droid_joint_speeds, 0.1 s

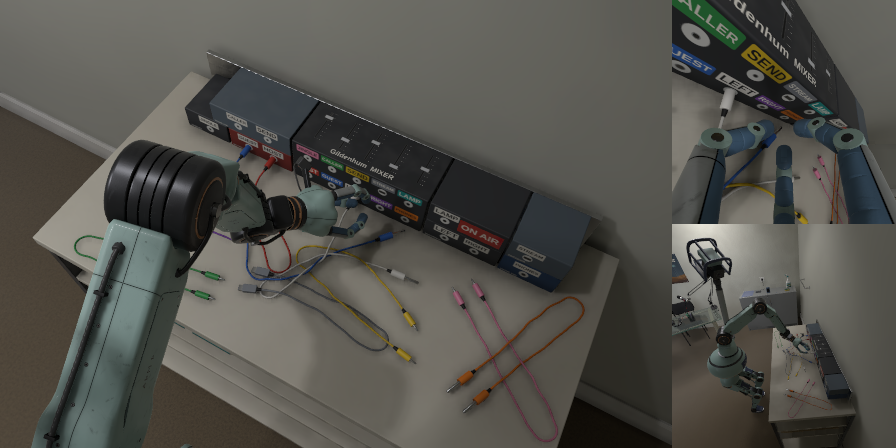R joints -13 45 104 58 -48 37, 628 -6 97, 73 -46 -50, -25 -87 43, 24, tips 0 -20 147, 18 10 147, -17 10 147. Torso joints 235. Base. Camera 70 -257 1046, 45 24 -86, 50 -87 2

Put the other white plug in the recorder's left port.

[-0.07, 0.04, -0.26, 1.05, -0.18, -0.43, 0.83, 0.000, 0.000, 0.000, 0.000, 0.000, 0.000, 0.000, 0.000, 0.000, 0.000, 0.000, 0.000, 0.00]
